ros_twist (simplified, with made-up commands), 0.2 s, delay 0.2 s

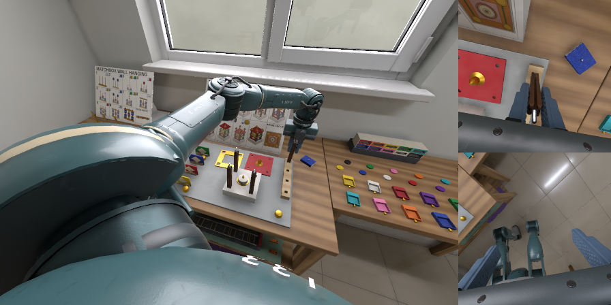R 361 -208 382, 0 0 -100, 0 -100 0, 110. L 613 265 98, 0 0 -100, 50 -87 0, 18. Base. Head 48 42. Camera 85 63 531, 49 56 -67, 75 -66 0

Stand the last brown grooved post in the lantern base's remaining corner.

right_twist: {linear: {x: 0.000, y: 0.000, z: 0.000}, angular: {x: 0.00, y: 0.00, z: 0.00}}
right_gripper: {position: 0.110}
left_twist: {linear: {x: 0.000, y: 0.000, z: 0.042}, angular: {x: 0.00, y: 0.00, z: 0.00}}
left_gripper: {position: 0.000}
cmd_vel: {linear: {x: 0.000, y: 0.000}, angular: {z: 0.00}}
head: {pan: 0.00, tilt: 0.00}
